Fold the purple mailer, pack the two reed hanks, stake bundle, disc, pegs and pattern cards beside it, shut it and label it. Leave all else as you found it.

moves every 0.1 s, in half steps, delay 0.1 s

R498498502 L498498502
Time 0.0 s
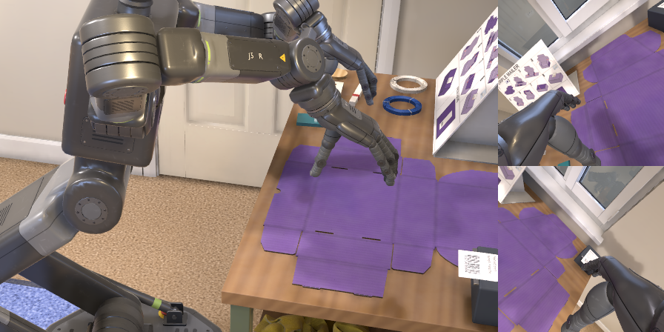C530 R547673544500600500600500501096t515488623i521606624m504606625r487607622l472604602e462605496 L552686641500600500400500499096t515512623i521394624m504394625r487393622l472396602e519678708

R497492503 L498492500
R496478501500500498500e497486497 L496478501500500498500e493486497
R496460501e495470497 L496460501e487472495
R494446501e496456499 L495446503e484464491
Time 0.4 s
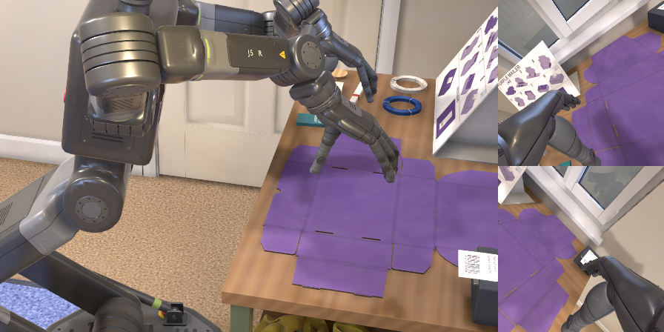C530 R547671544500600500600500501096t515488623i521606624m504606625r487607622l472604602e461604496 L552684641501600500400501499096t515512623i521394624m504394625r487393622l472396602e519677708

R494442501e497452503 L497444503e485466487
R498444502e497450503 L498446502e485464487
R500452502e499450504 L500454500e483464489
R500456502e499452504 L498456502e484464491
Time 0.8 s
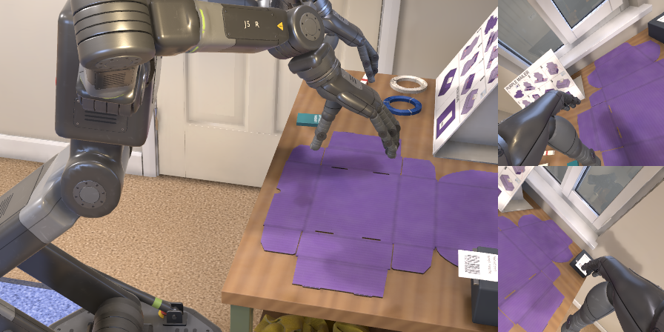C530 R546660544501600500600499501096t515488623i521606624m504606625r487607622l472604602e460595496 L552673641501600500400501499096t515512623i521394624m504394625r487393622l472396602e516669706

R498456502e498454502 L498456502e486466493
R498458502e498454502 L498458502e486466493
R498458500e500454502 L498460500e486468493
R500458502e503454503 L498460500e486470491
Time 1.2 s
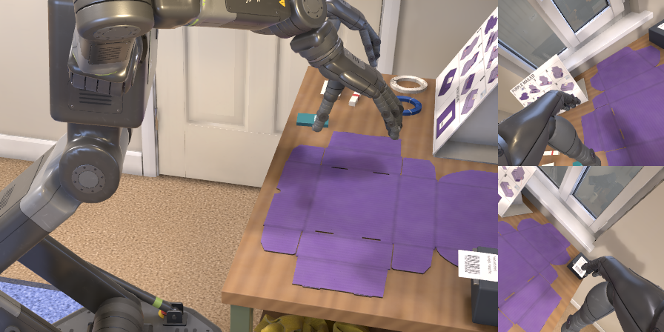C530 R546651544501600500600499501096t515488623i521606624m504606625r487607622l472604602e460585497 L552664641501600500400501499096t515512623i521394624m504394625r487393622l472396602e513662704

R500460502e503454503 L500462502e485472489
R500470502e507456503 L500472502e483478489
R500484502500500502500e506474501 L500486502500500502500e488490492
R500496502
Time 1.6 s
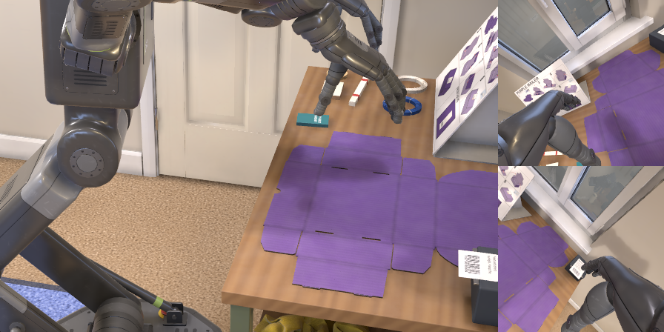C530 R547645544500600500600500501096t515488623i521606624m504606625r487607622l472604602e461576498 L552658641501600500400501499096t515512623i521394624m504394625r487393622l472396602e510657702

hold
R498496502
hold
hold
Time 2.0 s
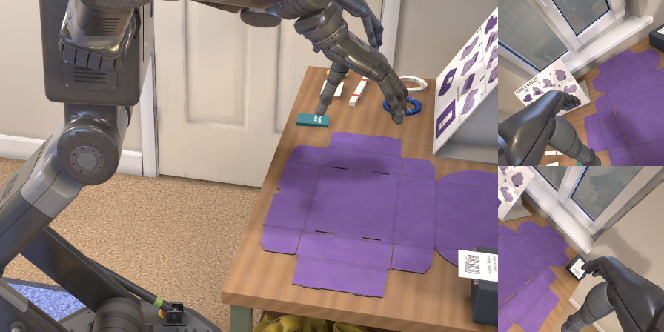C530 R547645544499600500600501501096t515488623i521606624m504606625r487607622l472604602e462575498 L552658641500600500400500499096t515512623i521394624m504394625r487393622l472396602e510657702

B498501498
B489505490
B476512478
B463518467
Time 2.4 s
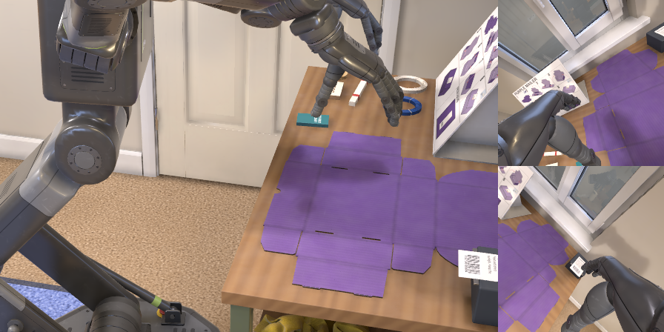C530 R544646543499600500600501499096t515488623i521606624m504606625r487607622l472604602e458575498 L551659639499600500400499501096t515512623i521394624m504394625r487393622l472396602e509656701

B454523460
B451525456
B452523459
B458520463
